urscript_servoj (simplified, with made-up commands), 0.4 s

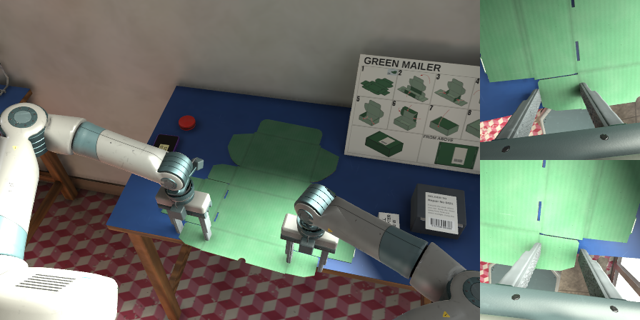R joints 86 50 -91 120 -94 85 -110, 519 -230 14, 0 4 -100, 0 -100 -4, 69. L joints 100 27 -109 115 92 -71 86, 519 78 14, 0 -4 -100, 0 -100 4, 72. Torso joints 598. Base. Camera -36 -312 1080, 59 25 -76, 32 -94 -6
right: servoj([1.4990, 0.8667, -1.5927, 2.0910, -1.6407, 1.4913, -1.9144])
right: rq_move(117)
left: servoj([1.7461, 0.4726, -1.9095, 2.0072, 1.6067, -1.2354, 1.5052])
left: rq_move(111)
set_torso([0.598])
set_base([0.000, 0.000, 0.0000])

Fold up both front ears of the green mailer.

right: servoj([1.5121, 0.8664, -1.5728, 2.0970, -1.6122, 1.4889, -1.9091])
right: rq_move(124)
left: servoj([1.7589, 0.4769, -1.8854, 2.0120, 1.6294, -1.2327, 1.4996])
left: rq_move(115)
set_base([0.000, 0.000, -0.0002])
